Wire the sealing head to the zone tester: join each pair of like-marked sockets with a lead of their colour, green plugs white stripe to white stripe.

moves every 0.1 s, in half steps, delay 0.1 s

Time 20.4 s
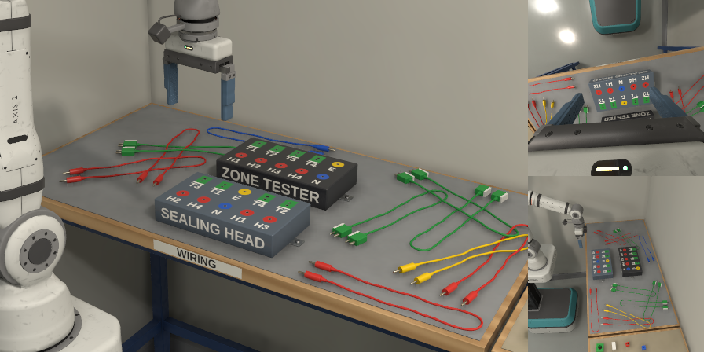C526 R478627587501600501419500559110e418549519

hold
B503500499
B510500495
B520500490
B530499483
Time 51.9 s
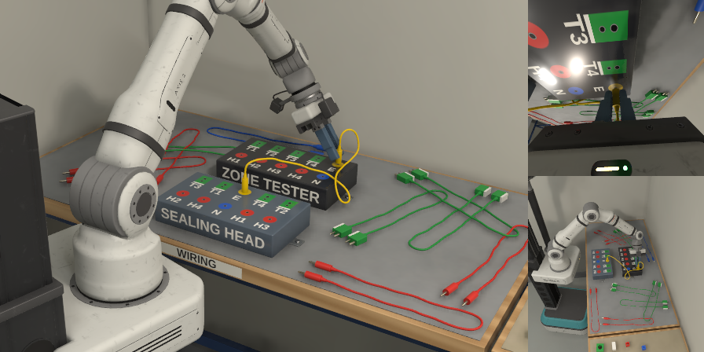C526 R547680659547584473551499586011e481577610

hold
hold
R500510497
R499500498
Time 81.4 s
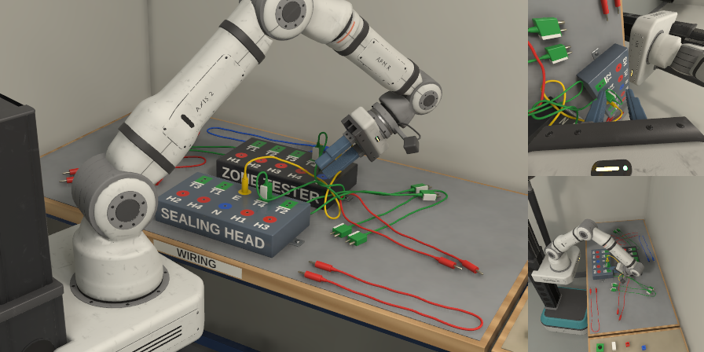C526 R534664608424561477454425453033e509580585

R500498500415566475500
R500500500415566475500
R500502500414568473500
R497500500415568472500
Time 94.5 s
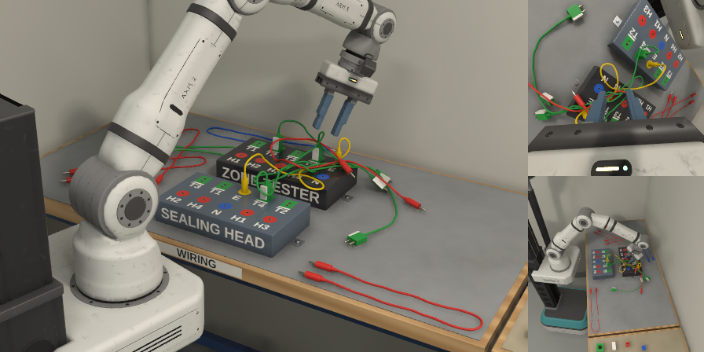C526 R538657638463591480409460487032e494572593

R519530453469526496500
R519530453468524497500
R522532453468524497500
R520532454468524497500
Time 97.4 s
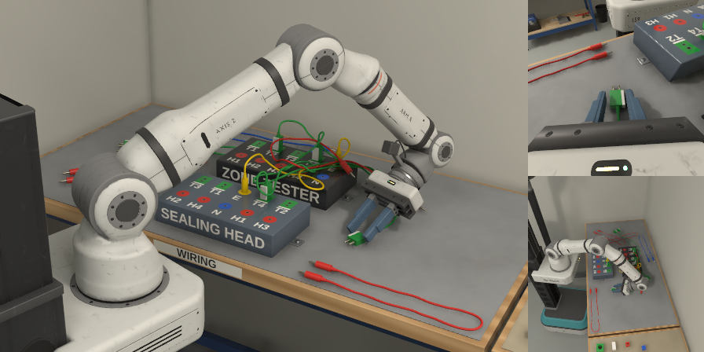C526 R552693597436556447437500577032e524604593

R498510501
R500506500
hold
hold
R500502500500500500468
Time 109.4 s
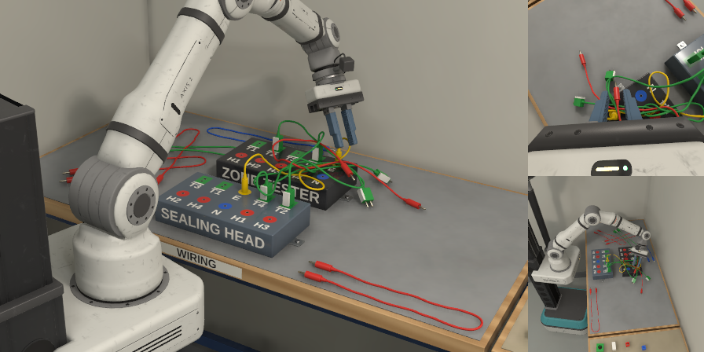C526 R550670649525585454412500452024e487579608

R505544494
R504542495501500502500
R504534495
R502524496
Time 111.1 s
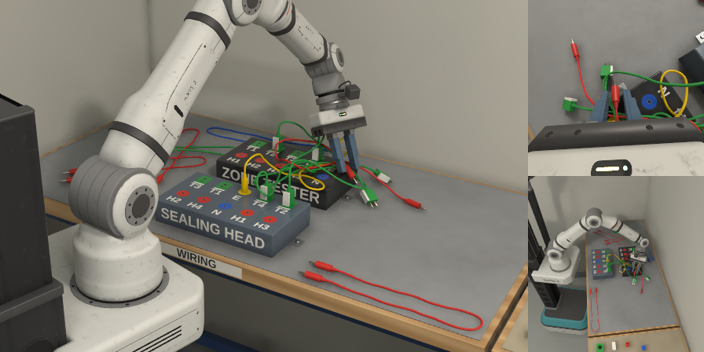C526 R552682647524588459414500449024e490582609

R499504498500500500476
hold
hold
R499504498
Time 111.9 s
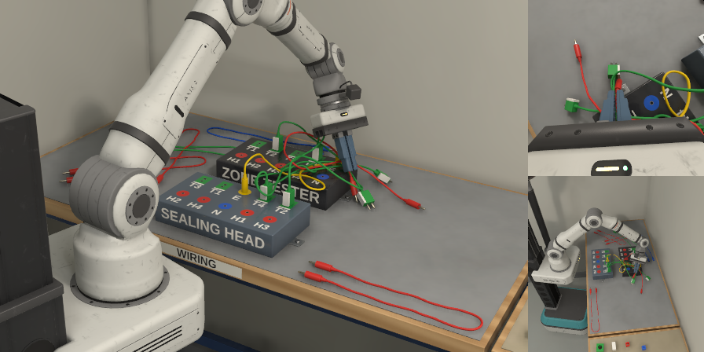C526 R553682647526588459414501448003e490581609

hold
R492504499500500503523
hold
hold
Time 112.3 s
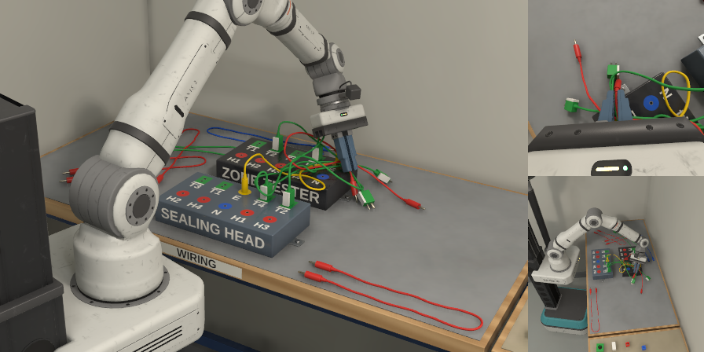C526 R553682647525588459414501448010e490581609

hold
hold
R500502500
hold
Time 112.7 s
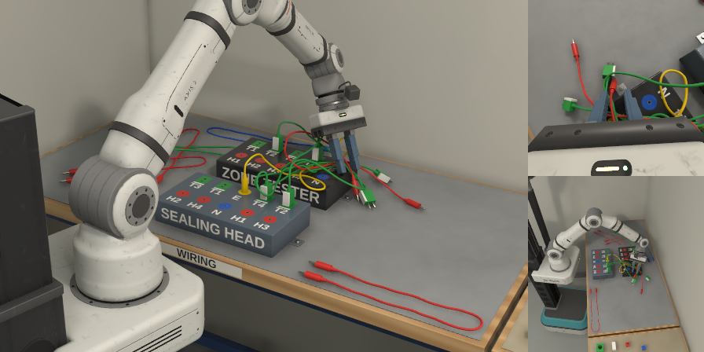C526 R552682647525588459414500448026e490581609

hold
R498492501
R498484501
R503478500502498509500
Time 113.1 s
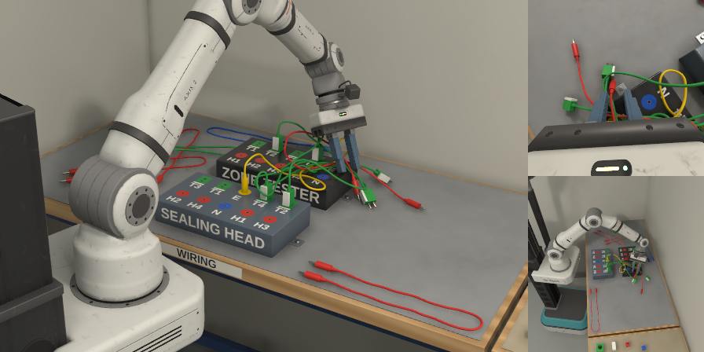C526 R552681647525588459414500448026e490581609

R510480497505496516500
R518492494507494525500
R518504491509494531500
R521508489510492535500
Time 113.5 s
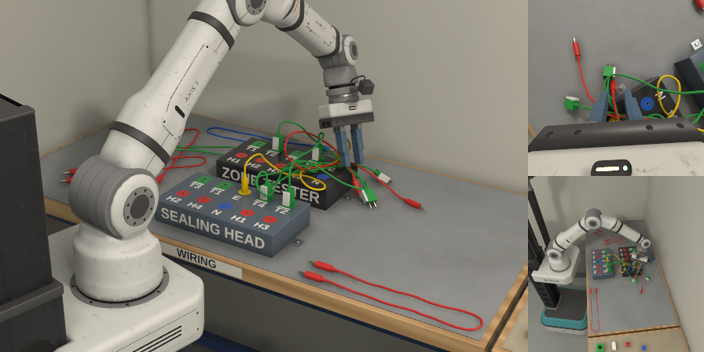C526 R554679646514592463417490445026e492581606

R522508486511492537500
R520508487511492537500
R520506490510492535500
R517504492508492527500
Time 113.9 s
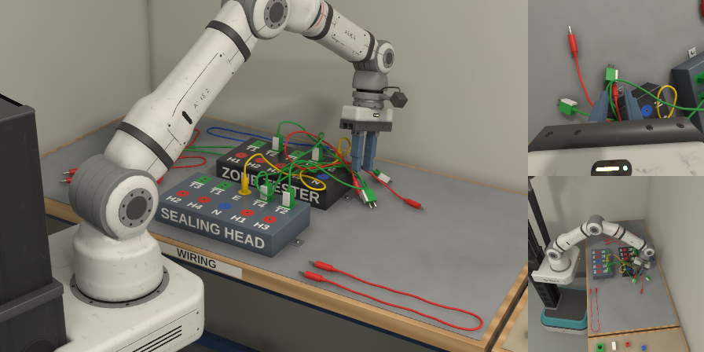C526 R559680644491595471425474439026e501586604

R511504491505494519500
R504500495503498510500
R502500499
hold
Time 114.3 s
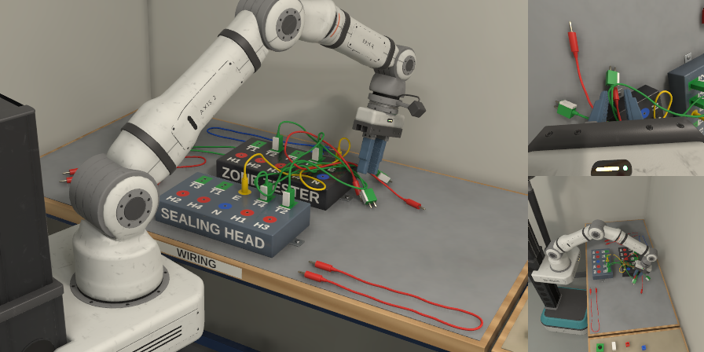C526 R561681643480594473431467436026e507590603

hold
R499502498
R496504495
R496506495505506496500
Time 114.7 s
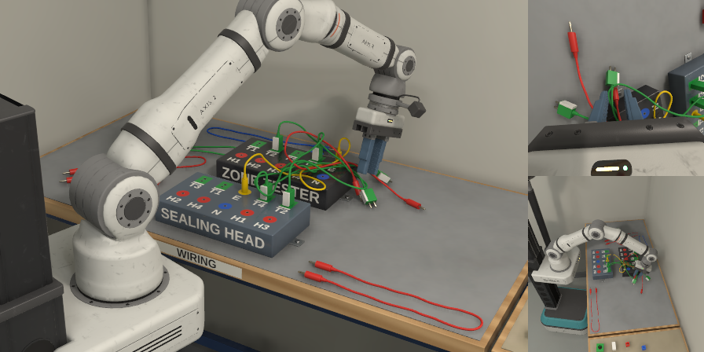C526 R561681642480594473431467436026e507590603

R498508497512510493500
R496506498515514491500
R496508498517514489500
R494512499517512489500
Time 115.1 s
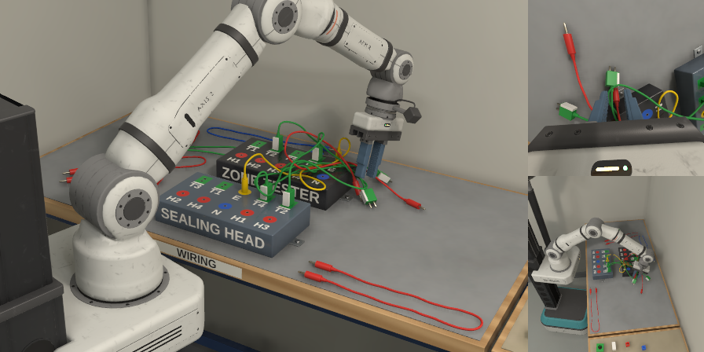C526 R560683642483597483424476439026e506586600

R492518499514512492500
R488524504509508495500
R488526507
R490522507
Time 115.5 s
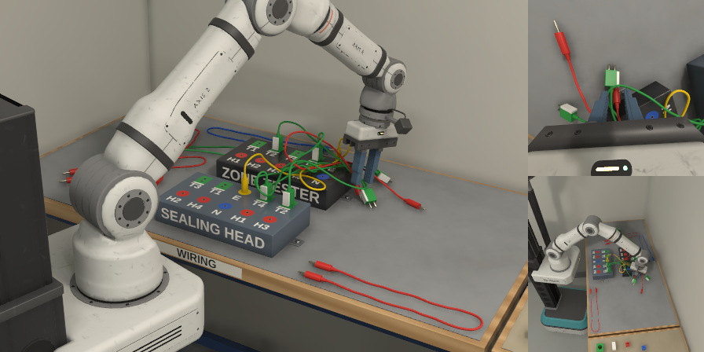C526 R558687642487599492419485443026e503582597

R494516505
hold
hold
hold
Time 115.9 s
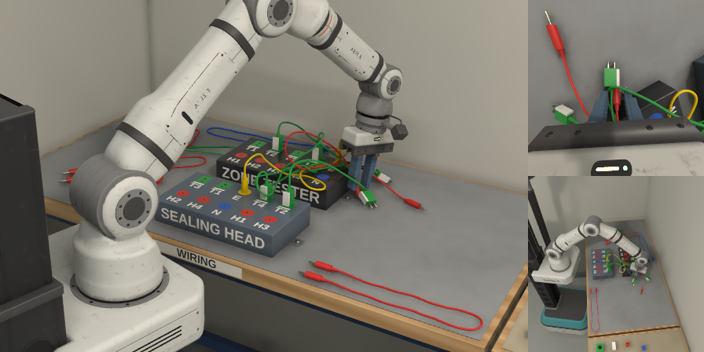C526 R557690643487599492419485443026e504583598

R498502501498500501500
R497504502497502502500
R494508505492504503500
R492510506491504505500
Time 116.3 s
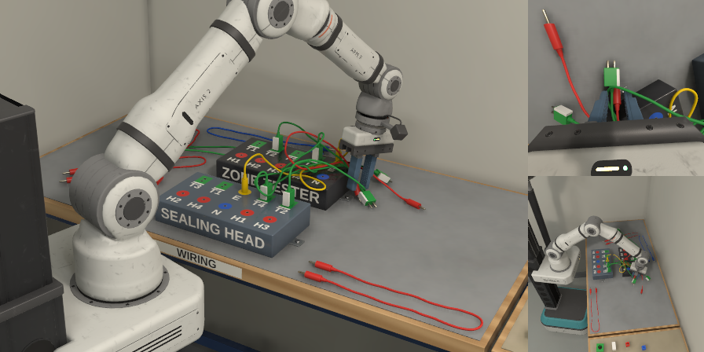C526 R557690643486599491419483444026e504584598

R494510505492502503500
R495508504496502501500
hold
R498502501498500501500
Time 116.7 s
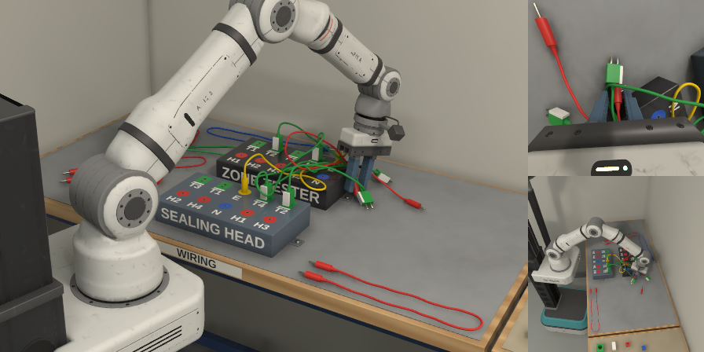C526 R555692644484598486418479446026e505586601

hold
R500500500500500500474
hold
hold
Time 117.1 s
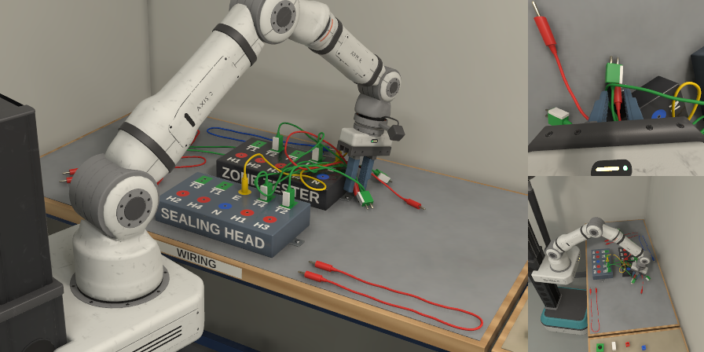C526 R555692645484598486418479446026e505587601

hold
hold
hold
hold
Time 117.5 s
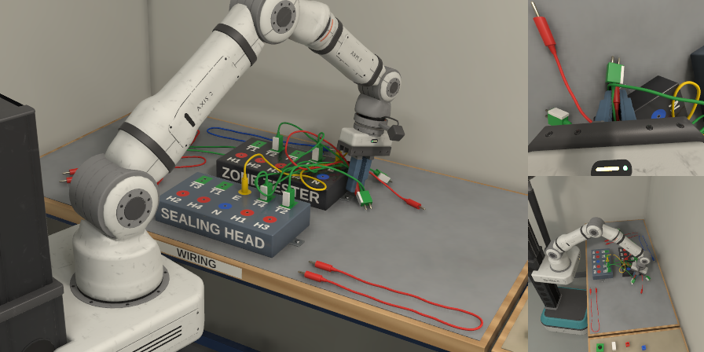C526 R555692644483598486418478447012e505587601

hold
hold
hold
R500486500
R500468500
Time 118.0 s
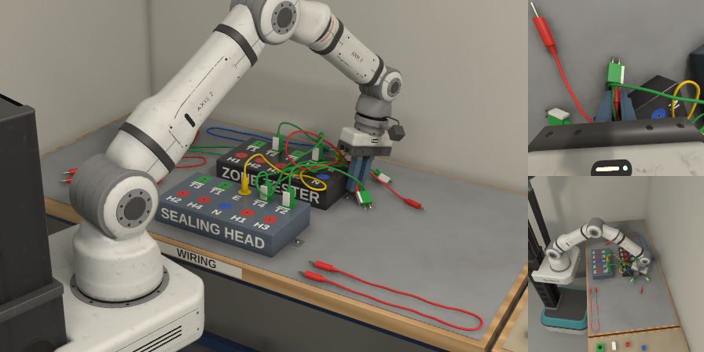C526 R555692645483597486418478447012e505587601

R503438500
R503414500
R501396502500496497500
R498394501
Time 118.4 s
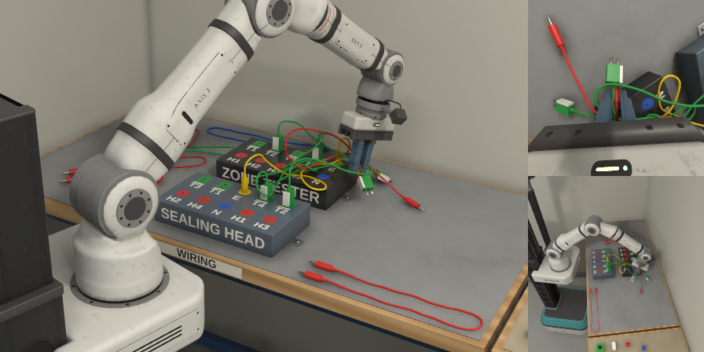C526 R555681645483598486418478447012e502582599

R492402503506498498500
R484416505511500501500
R470438510519502505500
R459460516529504508500
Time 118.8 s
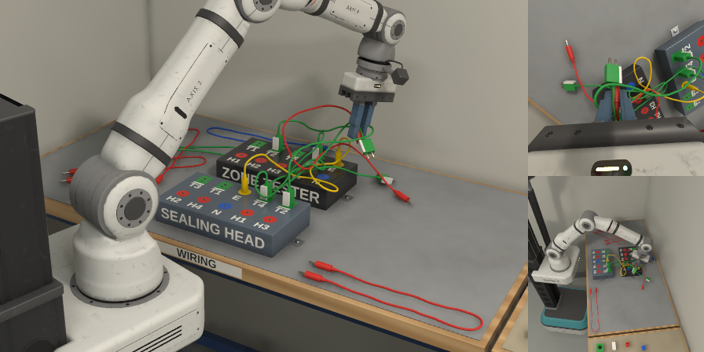C526 R553660645482598490418479446012e497575594

R451476518533504510500
R445482517536504510500
R445488520537506512500
R445490520537506512500
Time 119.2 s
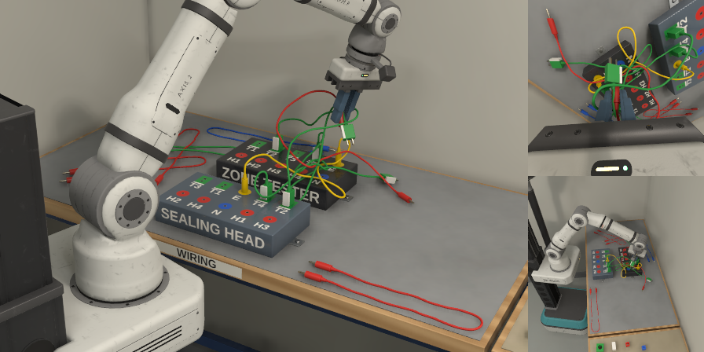C526 R543654649474596512418485446012e491568587

R446490519536506510500
R446490519536506510500
R446492519536506510500
R446494519537506509500
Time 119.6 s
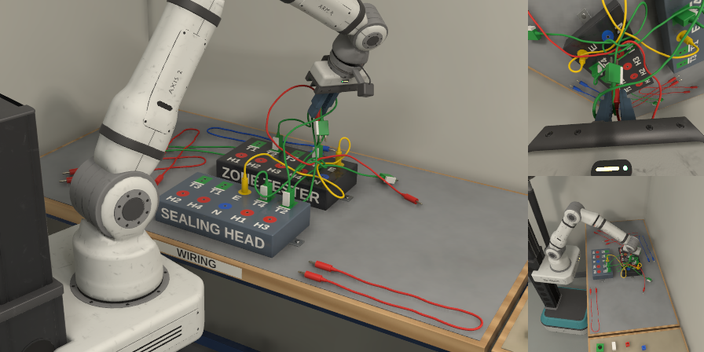C526 R532652653467587537416491447011e485562580

R445500517537506509500
R448508515536506510500
R457528513532506508500
R466550511525506506500
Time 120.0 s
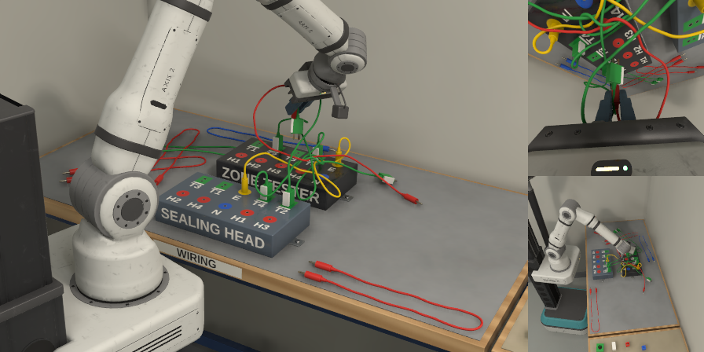C526 R520653657462571560414497449011e481559576

R479572506514504502500
R490580503
R498568501
R500546500
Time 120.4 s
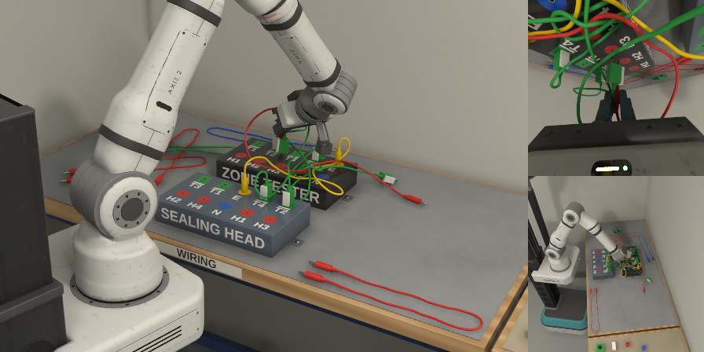C526 R515666658461561568413499451011e487563580

R500522497
hold
hold
hold
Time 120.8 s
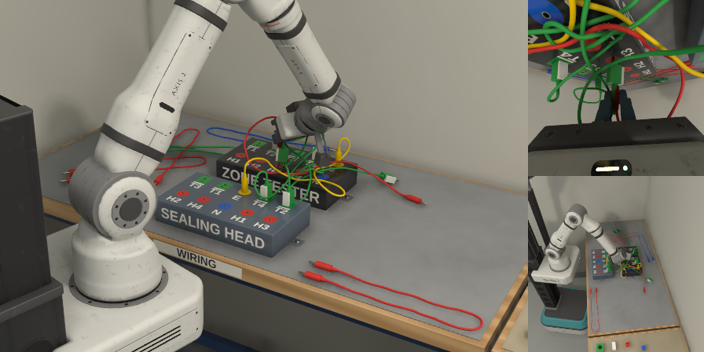C526 R515669659460560570413500451012e490565582

R502496499
R499474498
R498470501498500497500
hold
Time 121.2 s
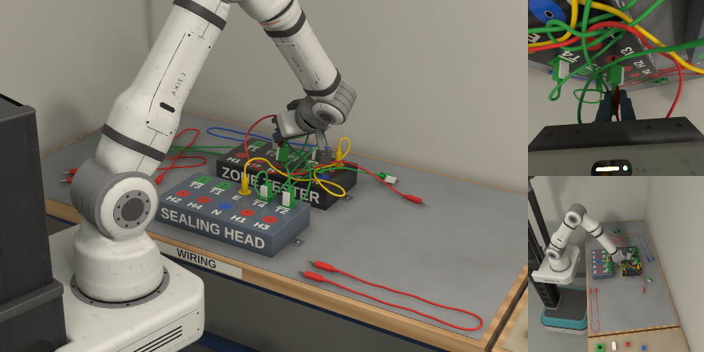C526 R515668659461561568413499451012e487564581

hold
hold
hold
hold
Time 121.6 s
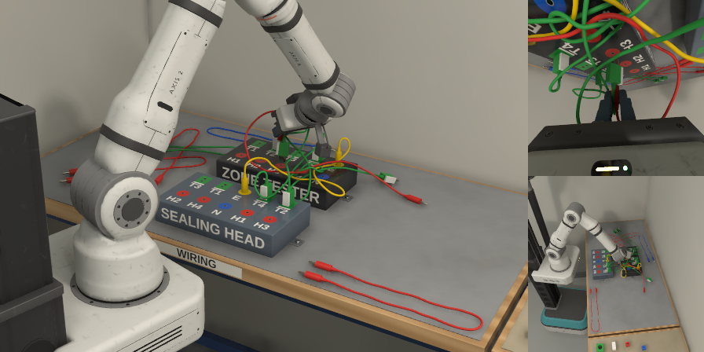C526 R515666659461562568413500451012e486563580

hold
R500484500
R500464500
R502438499
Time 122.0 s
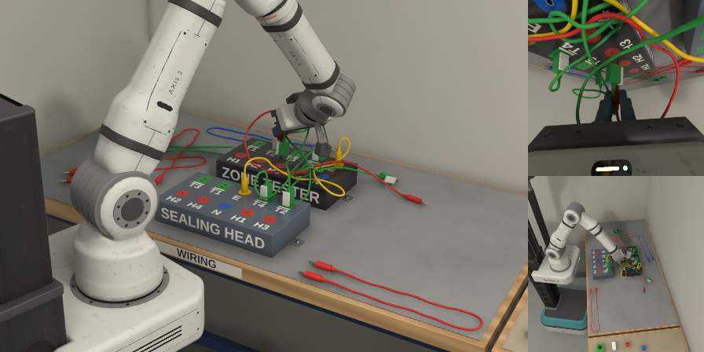C526 R515665658461562568413500451012e486562580

R505424496498500497500
R515434486490500490500
R523458474479498483500
R534488466473496478500
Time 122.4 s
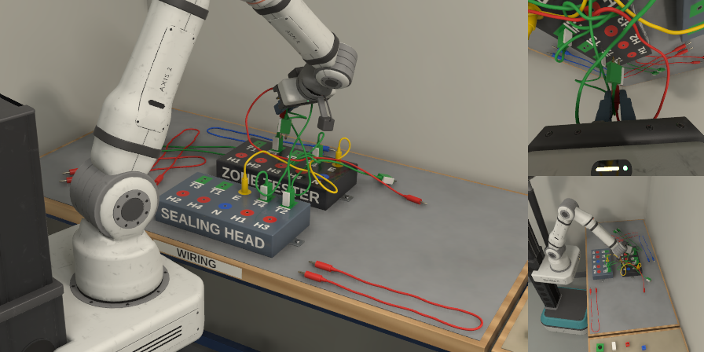C526 R516651657462565566413500451012e479558574

R539510462469496476500
R541526458467496477500
R541530458466496476500
R541530458466496476500
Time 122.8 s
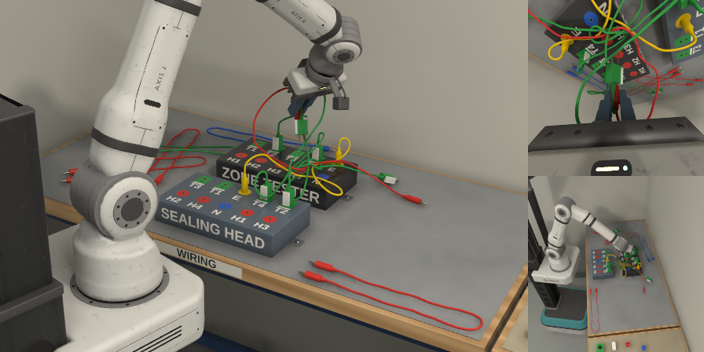C526 R524652649472582549414502448012e476557573

R541528458466496476500
R541530458467496477500
R541528458467496477500
R543528457466494476500
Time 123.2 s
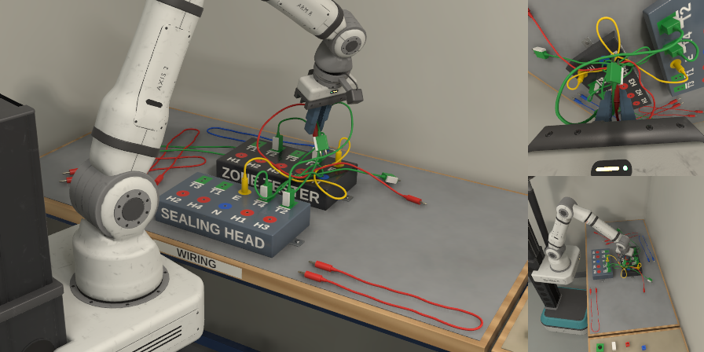C526 R533658640485595527416503446012e477557575

R541526455466494476500
R541526455466496476500
R543524457467496477500
R543524457467496477500
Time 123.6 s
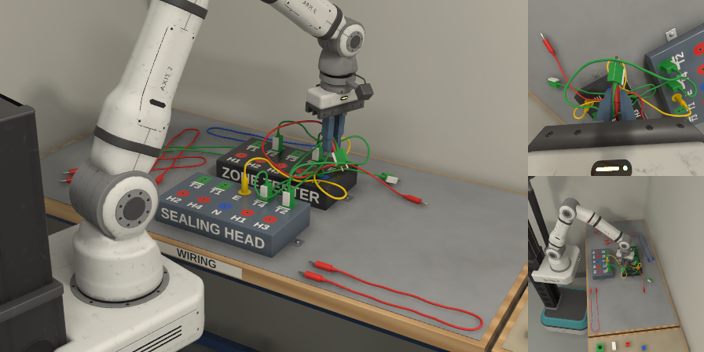C526 R541664631501600503418502442012e479559578

R543524457466494476500
R540526457466494476500
R538530461470496478500
R533546467475496481500
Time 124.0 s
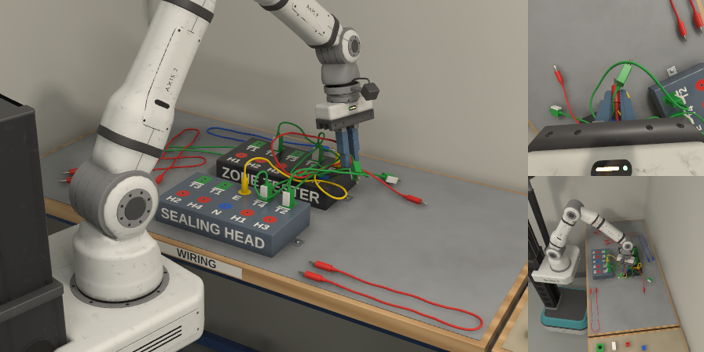C526 R550669622517596480421501439012e482562583

R523564474480498487500
R512584486490498493500
R504592495
R500576497
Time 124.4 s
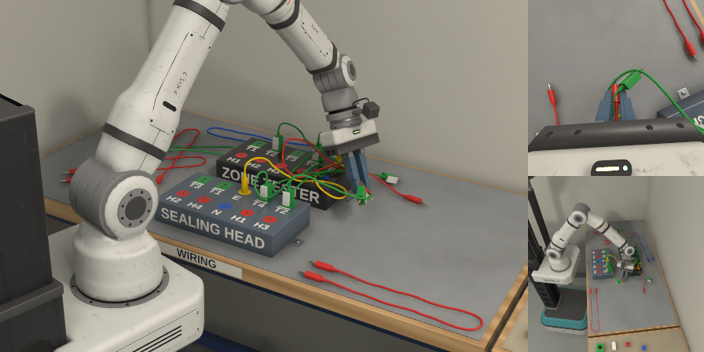C526 R555682617526591467422500438012e489568590

R499550498498500501500
R499524498
hold
hold
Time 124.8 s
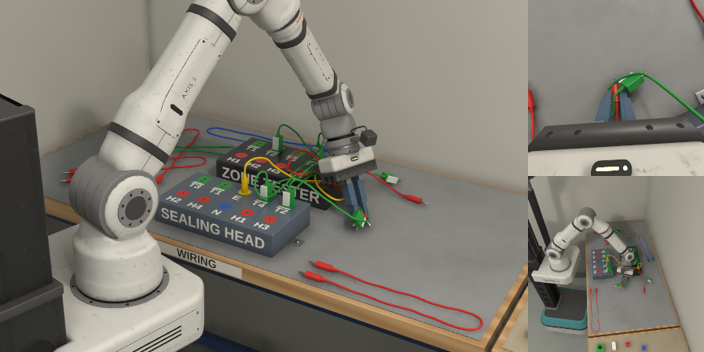C526 R555694617526590466422499438012e493573594

hold
hold
R497496502505500504500
R495492506510500507500
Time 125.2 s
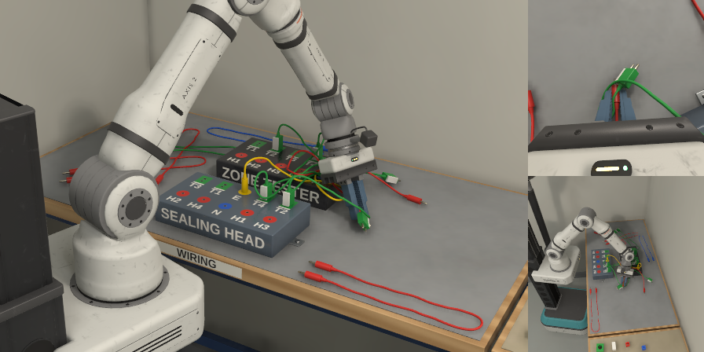C526 R555694617526591466422499438012e493573594

R490486510514500512500
R488480514521500517500
R486472518527500522500
R486468518531500524500
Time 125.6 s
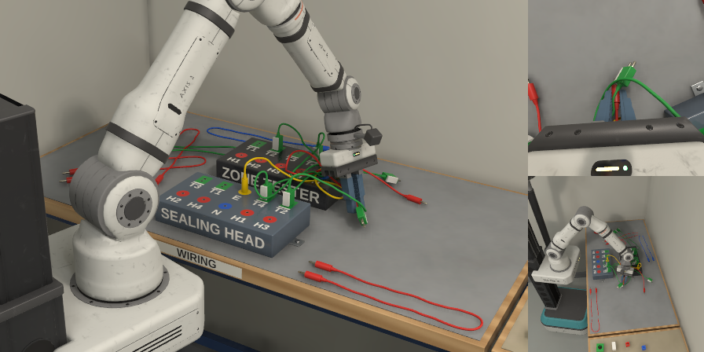C526 R553690619517596478422500438012e492570590

R487464515530502525500
R490462513528502524500
R493466510525500519500
R495472506519500515500
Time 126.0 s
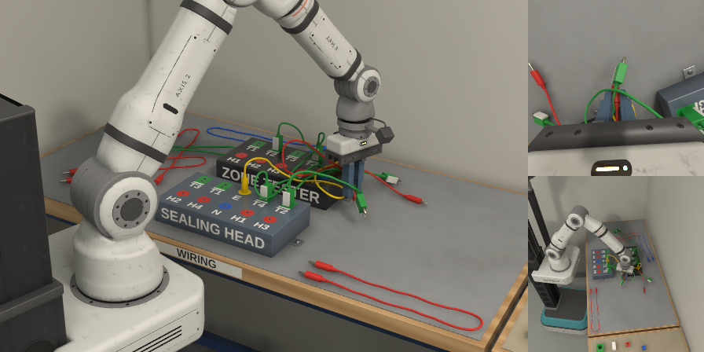C526 R551683623500600499421500438012e492566583

R496474505517500515500
R496472505517500515500
R500458503518500514500
R500446503518500514500
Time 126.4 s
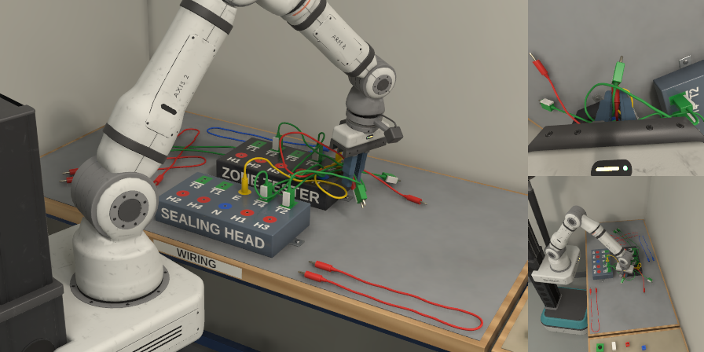C526 R550677624490599512422500438012e492565579

R501450502514500512500
R503464500509500508500
R502482499
hold
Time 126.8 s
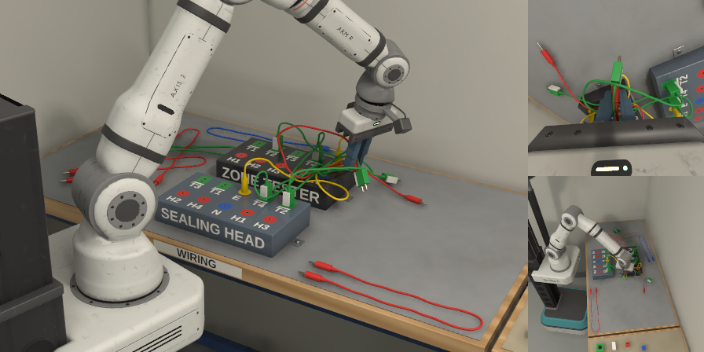C526 R551668624483596521422500438012e491563575

hold
hold
hold
hold
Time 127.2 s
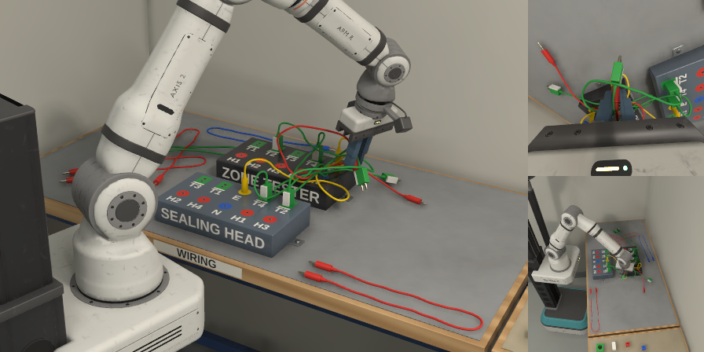C526 R550668624483596521422500438012e491563574

R500500500501494502500
R498500501501488502500
R498500504501478502500
R495500504502470503500
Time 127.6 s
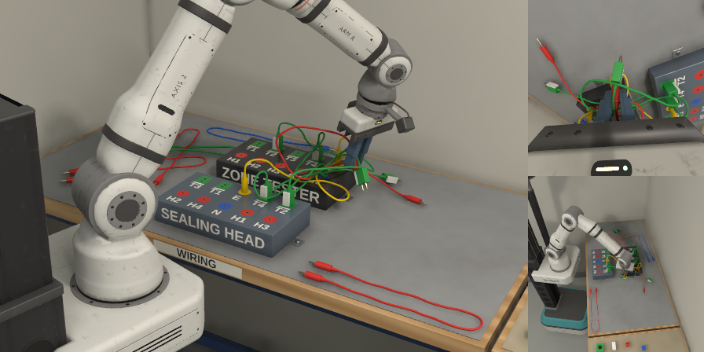C526 R550668624481596520425499433012e491563575

R495500504501464504500
R498498504501462504500
R496498505501460504500
R495500504502460503500
